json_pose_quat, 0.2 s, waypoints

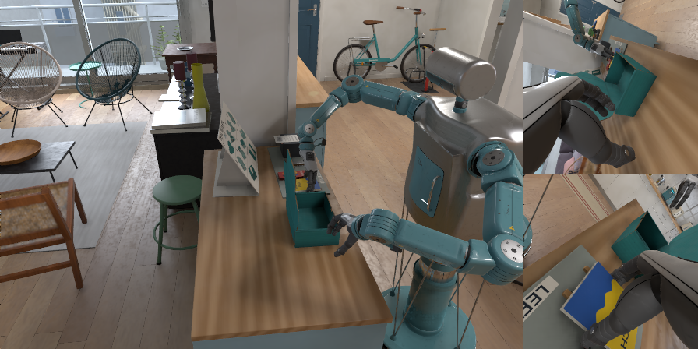R 500 -248 886, 14 0 -99, -3 100 0, 87, tips 15 -4 125, 20 98 126, 4 97 125. L 528 268 1005, 43 -20 -88, 9 98 -18, 62, tips 15 -8 124, 21 -85 125, 4 -86 125. Base. Camera 809 1113 1737, -7 -86 -50, -100 10 -2
{"right": {"position": [0.500, -0.248, 0.886], "rotation": [0.070, -0.013, 0.997, -0.001], "gripper": 0.087, "thumb": [0.015, -0.004, 0.125], "index": [0.020, 0.098, 0.126], "middle": [0.004, 0.097, 0.125]}, "left": {"position": [0.528, 0.268, 1.005], "rotation": [0.226, 0.021, 0.969, -0.098], "gripper": 0.062, "thumb": [0.015, -0.008, 0.124], "index": [0.021, -0.085, 0.125], "middle": [0.004, -0.086, 0.125]}, "base": [0.000, 0.000, 0.000]}

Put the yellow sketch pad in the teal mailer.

{"right": {"position": [0.500, -0.248, 0.897], "gripper": 0.072, "thumb": [0.015, 0.011, 0.127], "index": [0.021, 0.092, 0.128], "middle": [0.004, 0.089, 0.125]}, "left": {"gripper": 0.063, "index": [0.022, -0.085, 0.125]}}
